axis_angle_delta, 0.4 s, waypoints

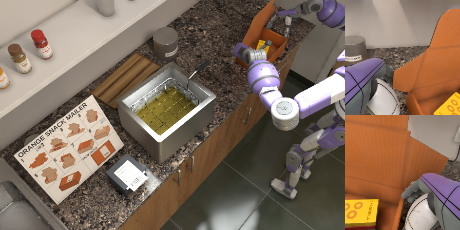R 464 -117 1003, -1 43 -90, 100 -4 -3, 89, tips 15 -6 124, 21 98 126, 4 98 125, -13 99 122. L 467 165 1055, -1 -60 -80, -100 1 0, 89, tips 15 5 125, 21 -99 125, 4 -99 125, -12 -99 121. Base. Camera -24 1239 2234, 37 -41 -83, -75 -66 -1

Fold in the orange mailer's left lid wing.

right position: -0.2 0.1 -1.4; rotation: -0.66 0.71 -0.26 1.0; gripper: 7.4; thumb: -0.5 0.7 0.1; index: -0.2 -0.2 0.0; middle: 0.0 0.0 0.0; ring: 0.0 0.0 0.0
left position: -1.0 -0.2 0.0; rotation: 0.00 0.03 1.00 1.5; gripper: 8.7; thumb: 0.0 0.0 0.0; index: 0.2 0.5 0.1; middle: 0.1 0.0 0.0; ring: 0.0 0.0 0.0
base: 0.0 0.0 0.0
